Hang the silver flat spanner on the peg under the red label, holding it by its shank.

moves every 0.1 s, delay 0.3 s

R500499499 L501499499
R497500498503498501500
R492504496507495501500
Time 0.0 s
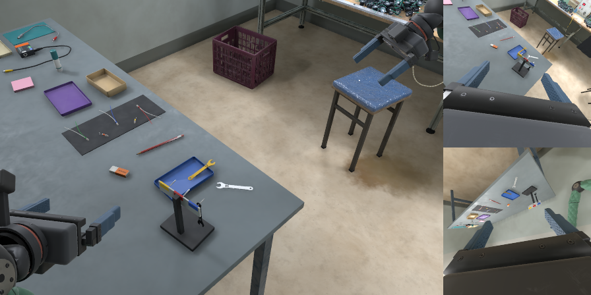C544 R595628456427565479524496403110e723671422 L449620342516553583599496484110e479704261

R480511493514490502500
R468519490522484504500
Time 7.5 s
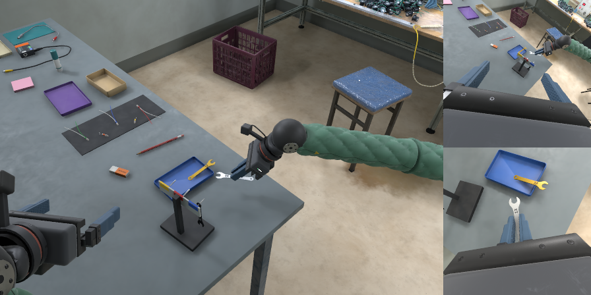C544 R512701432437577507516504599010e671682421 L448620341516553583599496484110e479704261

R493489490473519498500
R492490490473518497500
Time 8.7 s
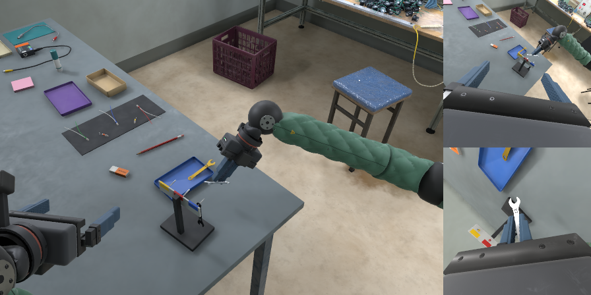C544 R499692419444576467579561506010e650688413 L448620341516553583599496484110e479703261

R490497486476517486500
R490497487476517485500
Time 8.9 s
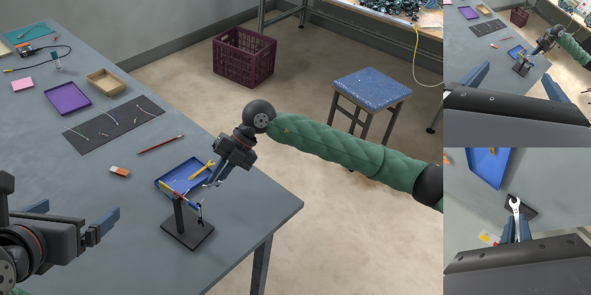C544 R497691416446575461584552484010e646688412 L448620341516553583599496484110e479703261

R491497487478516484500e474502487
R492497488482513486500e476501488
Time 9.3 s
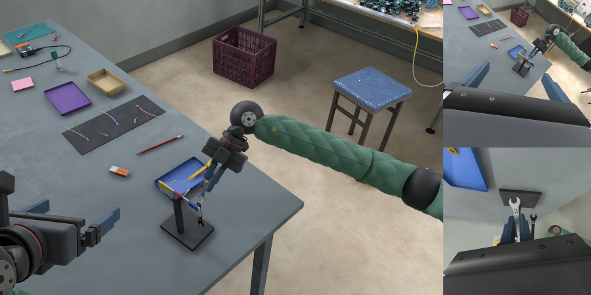C544 R492690410451570449583521449010e638687409 L448620341516553583599496484110e479703261

R495499492
R497499494
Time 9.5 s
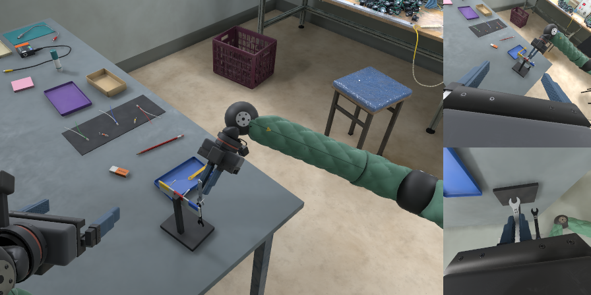C544 R490690408453569444580506440010e634688406 L448620341516553583599496484110e479703261

R498499496
R499499497
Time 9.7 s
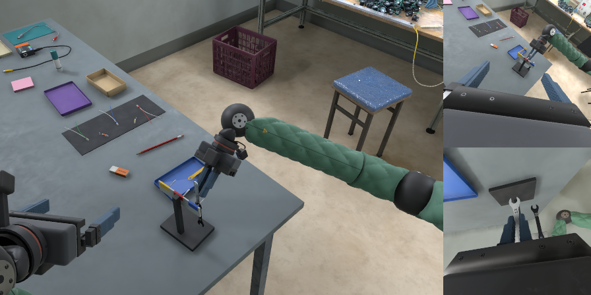C544 R488690405454568443578500438010e632688405 L448620341516553583599496484110e479703261

R500498498
hold
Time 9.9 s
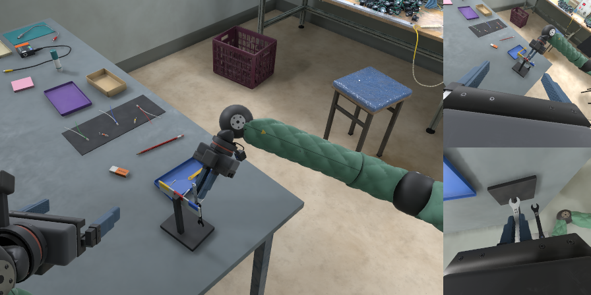C544 R487691404454568443578501438010e631688405 L448620341516553583599496484110e479703261

hold
R500498498
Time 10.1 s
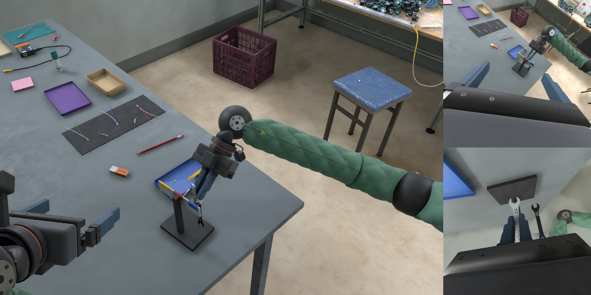C544 R487691404454568443578501438010e630688405 L448620341516553583599496484110e479703261

R499498497
R498498497
R499499497
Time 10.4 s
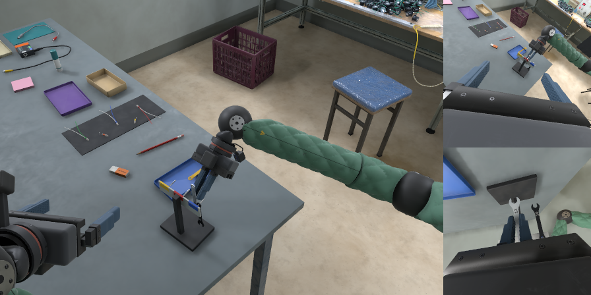C544 R487691404454568443578501438010e630688405 L448620341516553583599496484110e479703261

R499499497
R499499497
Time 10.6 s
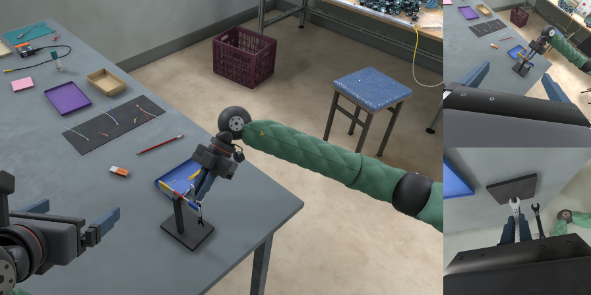C544 R486691403454568443578501438010e630688404 L448620341516553583599496484110e479703261

R498498496
R498498496
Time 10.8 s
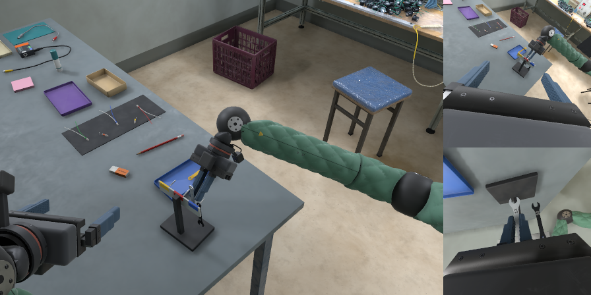C544 R486691403454568443578501438010e629688404 L448620341516553583599496484110e479703261

R497499495
R497499494
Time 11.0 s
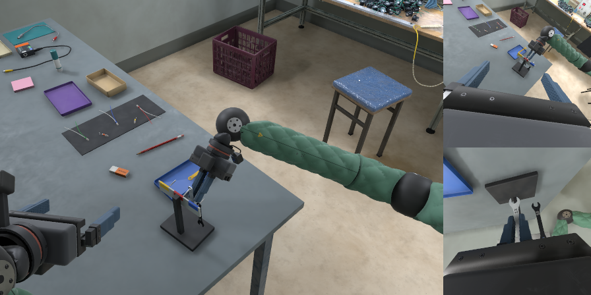C544 R485691402454568443578501438010e629688404 L448620342516553583599496484110e479703261

R496499493
R496499494
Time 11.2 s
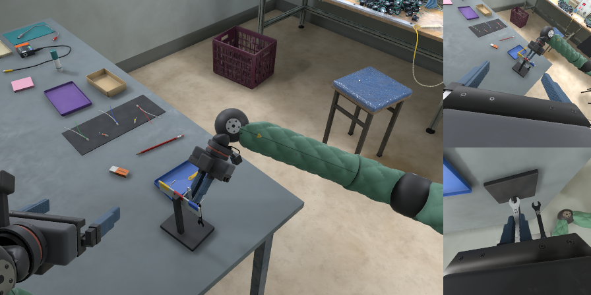C544 R485691401454568443578501438010e628688404 L448620341516553583599496484110e479703261

R498500495
R500500497
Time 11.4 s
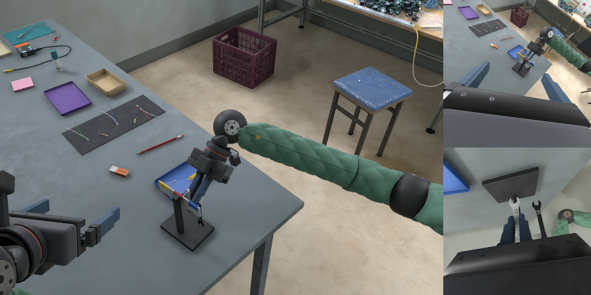C544 R484691400454568443578501438010e628688403 L448620341516553583599496484110e479703261

R500499498
hold
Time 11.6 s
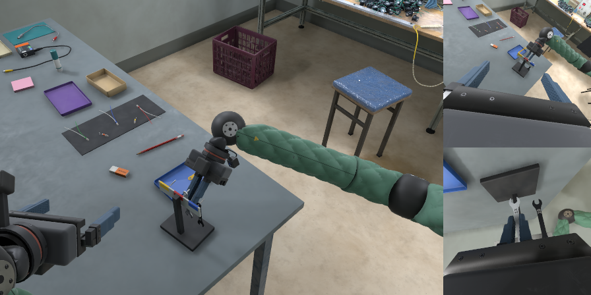C544 R482691399454568443578501438010e627688403 L448620341516553583599496484110e479703261

hold
hold
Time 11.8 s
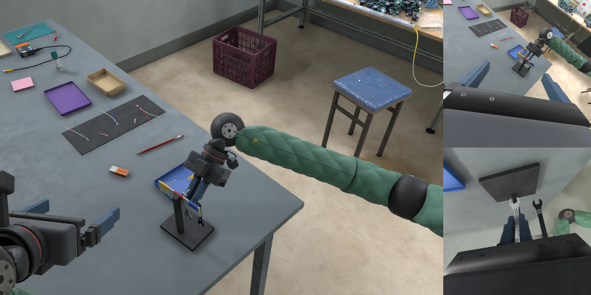C544 R482692398454568443578501438010e627688402 L448620341516553583599496484110e479703261

R502498500500500500516
hold
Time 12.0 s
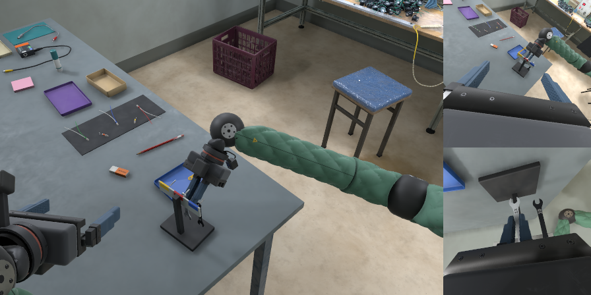C544 R482692398454568443578501438010e626688402 L448620341516553583599496484110e479703261

hold
hold
R503498501
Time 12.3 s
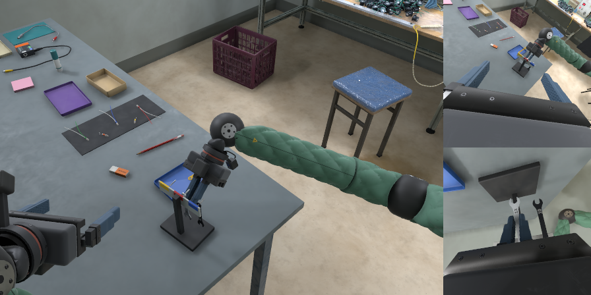C544 R482692398454568443578501438010e626688402 L448620341516553583599496484110e479703261

R506497504
R511495510
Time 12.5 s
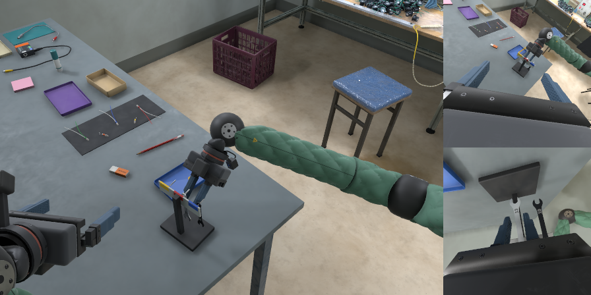C544 R482692398454568443578501438026e626688402 L448620341516553583599496484110e479703261

R518491516
R524485519
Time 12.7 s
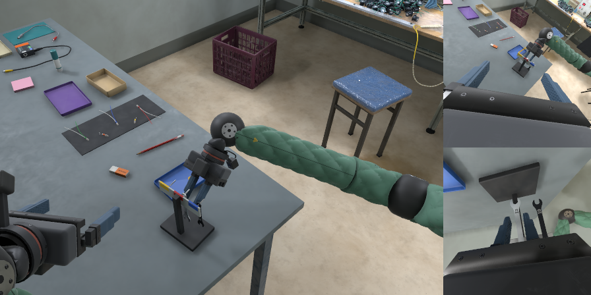C544 R482692398454568443578501438026e627688402 L448620341516553583599496484110e479703261

R528480519
R531476518
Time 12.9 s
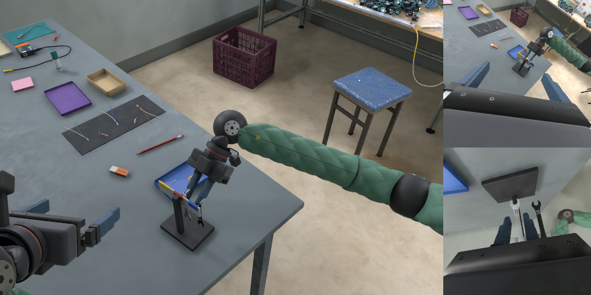C544 R485691401454568443578501438026e628688403 L448620341516553583599496484110e479703261

R531473515
R526475511
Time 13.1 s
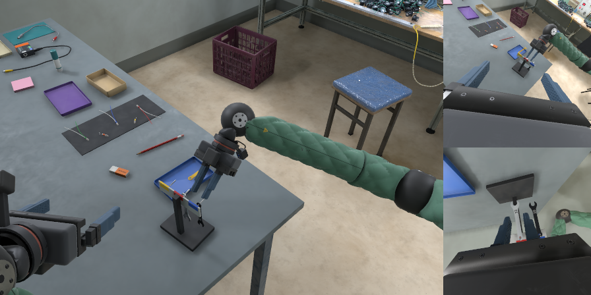C544 R490687405454568443578501438026e632687406 L449620342516553583599496484110e479703261

R518481506
R510489503
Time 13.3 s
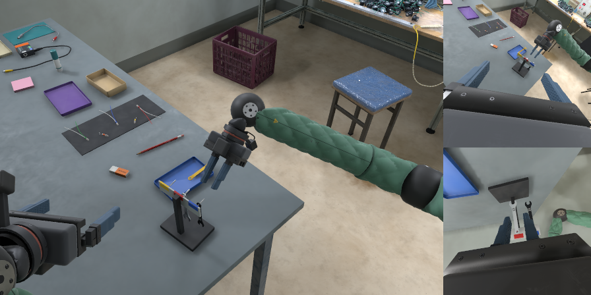C544 R497683409454568443578501438026e637686409 L449620341516553583599496484110e479703261

R505494501
hold
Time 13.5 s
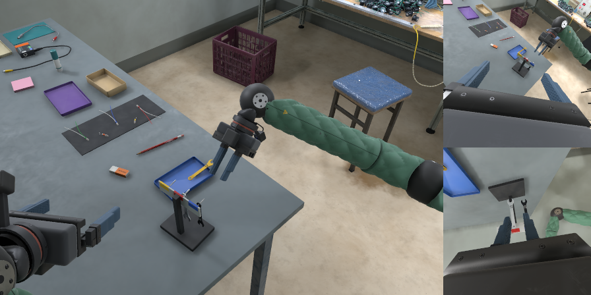C544 R501678411454568443578501438026e641684411 L449620341516553583599496484110e479703261

L502498499
hold
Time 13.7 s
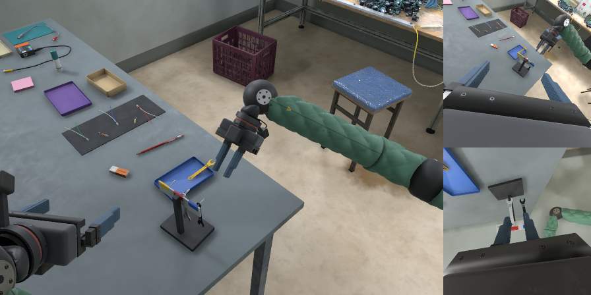C544 R503676412454568443578501438026e642683412 L448620341516553583599496484110e479703261

hold
hold
hold
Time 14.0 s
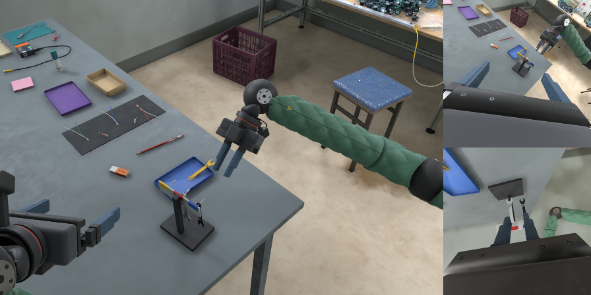C544 R503676412454568443578501438026e643683412 L448620341516553583599496484110e479703261

L501498500
hold
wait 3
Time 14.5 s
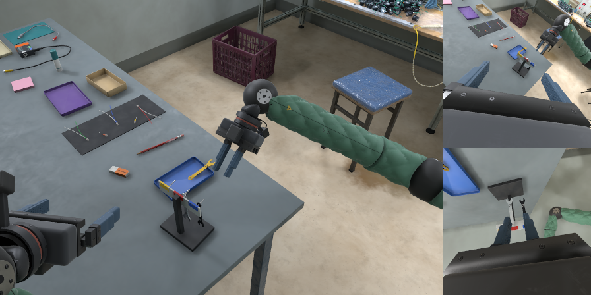C544 R503676412454568443578501438026e643683412 L448620342516553583599496484110e479704261

hold
hold
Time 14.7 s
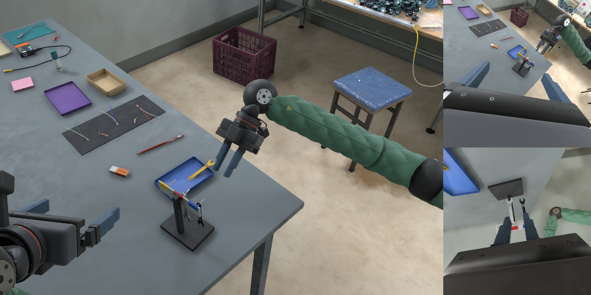C544 R503676412454568443578501438026e642683412 L448620341516553583599496484110e479703261

hold
hold
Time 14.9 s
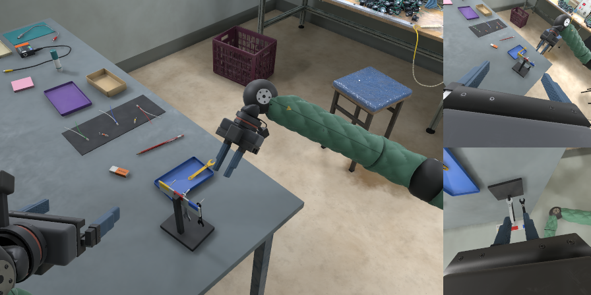C544 R503676412454568443578501438026e642683412 L448620341516553583599496484110e479703261

hold
hold
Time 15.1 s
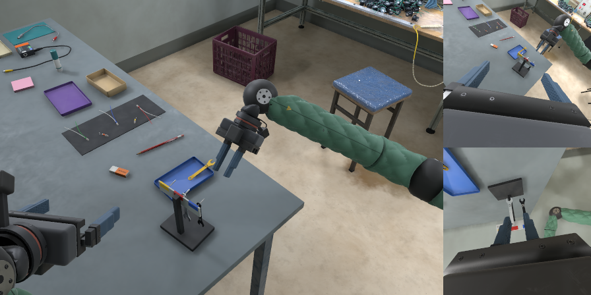C544 R503676412454568443578501438026e642683412 L448620341516553583599496484110e479703261

done
